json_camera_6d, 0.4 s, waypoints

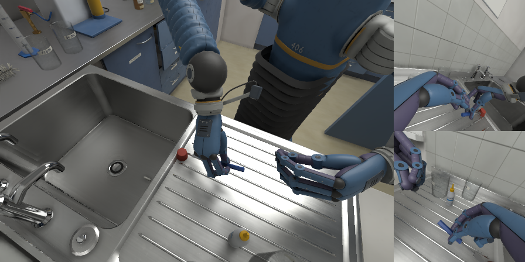R 76 86 464, 38 63 68, -40 78 -49, 7, tips 14 31 144, 23 53 141, 6 52 142, -9 35 58. L 177 51 362, -75 -21 62, 59 -62 51, 0, tips 15 -36 144, 23 -46 142, 6 -45 142, -10 -51 137. Camera 748, 5 -59 -80
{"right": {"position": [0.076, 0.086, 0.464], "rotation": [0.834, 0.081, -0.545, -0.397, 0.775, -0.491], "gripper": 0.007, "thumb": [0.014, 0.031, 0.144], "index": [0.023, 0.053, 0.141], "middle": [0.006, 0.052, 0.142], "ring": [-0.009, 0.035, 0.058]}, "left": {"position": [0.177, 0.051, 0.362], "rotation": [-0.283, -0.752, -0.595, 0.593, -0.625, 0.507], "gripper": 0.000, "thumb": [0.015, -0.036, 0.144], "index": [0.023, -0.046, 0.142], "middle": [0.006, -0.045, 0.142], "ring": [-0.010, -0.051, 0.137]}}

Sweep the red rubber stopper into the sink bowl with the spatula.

{"right": {"position": [0.075, 0.088, 0.470], "rotation": [0.833, 0.081, -0.547, -0.396, 0.777, -0.489], "gripper": 0.000, "thumb": [0.016, 0.050, 0.142], "index": [0.021, 0.045, 0.138], "middle": [0.005, 0.044, 0.138], "ring": [-0.009, 0.034, 0.059]}, "left": {"position": [0.177, 0.051, 0.362], "rotation": [-0.285, -0.753, -0.594, 0.593, -0.625, 0.508], "gripper": 0.000, "thumb": [0.015, -0.040, 0.143], "index": [0.022, -0.044, 0.141], "middle": [0.006, -0.044, 0.141], "ring": [-0.010, -0.051, 0.137]}}
